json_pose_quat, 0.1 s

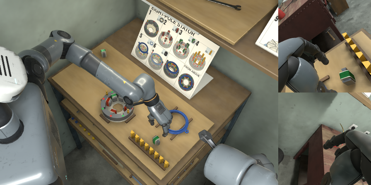R 555 -243 495, 0 0 -100, 100 0 0, 71, tips 17 -13 122, 29 105 124, 6 44 75, -13 40 67. L 496 138 109, 0 -1 -100, -52 86 -1, 36, tips 17 -11 124, 27 -82 125, 6 -44 75, -13 -40 66. Base. Camera 241 -393 1200, 17 55 -82, 95 -31 -1
{"right": {"position": [0.555, -0.243, 0.495], "rotation": [0.000, -0.707, -0.707, 0.000], "gripper": 0.071, "thumb": [0.017, -0.013, 0.122], "index": [0.029, 0.105, 0.124], "middle": [0.006, 0.044, 0.075], "ring": [-0.013, 0.040, 0.067]}, "left": {"position": [0.496, 0.138, 0.109], "rotation": [0.003, 0.269, -0.963, 0.005], "gripper": 0.036, "thumb": [0.017, -0.011, 0.124], "index": [0.027, -0.082, 0.125], "middle": [0.006, -0.044, 0.075], "ring": [-0.013, -0.040, 0.066]}, "base": [0.000, 0.000, 0.000]}

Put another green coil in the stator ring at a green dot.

{"right": {"index": [0.029, 0.105, 0.123], "ring": [-0.013, 0.040, 0.068]}, "left": {"position": [0.496, 0.137, 0.108], "index": [0.026, -0.082, 0.125], "middle": [0.006, -0.044, 0.074], "ring": [-0.013, -0.040, 0.067]}}
